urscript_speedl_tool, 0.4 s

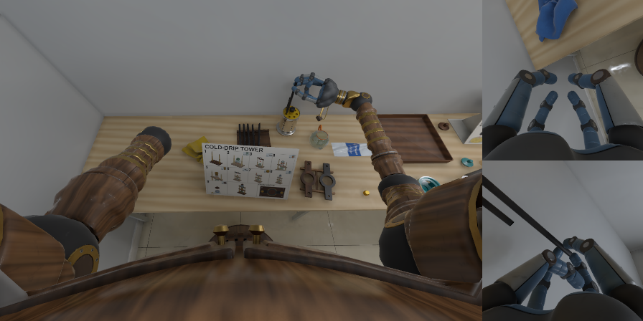R 257 614 691, -93 2 36, -2 -100 0, 0, tips 0 34 119, 14 1 181, 0 34 179, -13 1 180. L -616 738 93, -32 87 36, 92 19 35, 38, tips 0 29 179, 29 0 179, 0 -29 179, -29 0 179. Base. Camera 951, 0 89 45, 100 0 0

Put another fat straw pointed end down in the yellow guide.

speedl(in_tool([0.000, -0.021, 0.003, 0.00, 0.00, 0.00]), a=5) # right
rq_move(255) # right
set_thumb([0.000, 0.000, 0.000]) # right
set_index([0.000, 0.000, 0.000]) # right
set_middle([0.000, 0.000, 0.000]) # right
set_ring([0.000, 0.000, 0.000]) # right
speedl(in_tool([0.000, 0.000, 0.000, 0.00, 0.00, 0.00]), a=5) # left
rq_move(206) # left
set_thumb([0.000, 0.000, 0.000]) # left
set_index([0.000, 0.000, 0.000]) # left
set_middle([0.000, 0.000, 0.000]) # left
set_ring([0.000, 0.000, 0.000]) # left
set_base([0.000, 0.000, 0.000])
